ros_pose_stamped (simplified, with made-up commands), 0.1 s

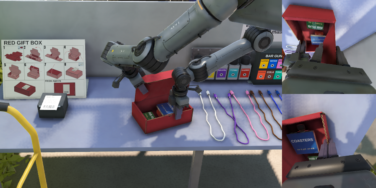R 274 -23 61, 1 -1 -100, -80 60 -1, 6. L 448 -2 168, -17 -51 -84, 78 -59 20, 39. Base. Camera -160 1140 997, 39 -73 -56, -87 -49 2
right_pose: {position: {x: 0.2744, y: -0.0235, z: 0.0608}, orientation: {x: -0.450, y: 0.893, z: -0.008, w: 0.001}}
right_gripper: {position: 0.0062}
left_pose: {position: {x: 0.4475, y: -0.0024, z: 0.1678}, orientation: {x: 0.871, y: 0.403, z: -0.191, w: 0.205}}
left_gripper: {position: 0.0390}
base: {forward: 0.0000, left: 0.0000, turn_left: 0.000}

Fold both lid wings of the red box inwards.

right_pose: {position: {x: 0.2739, y: -0.0240, z: 0.0608}, orientation: {x: -0.450, y: 0.893, z: -0.006, w: 0.003}}
right_gripper: {position: 0.0000}
left_pose: {position: {x: 0.4550, y: 0.0008, z: 0.1682}, orientation: {x: 0.872, y: 0.401, z: -0.181, w: 0.213}}
left_gripper: {position: 0.0294}
base: {forward: 0.0000, left: -0.0001, turn_left: 0.000}
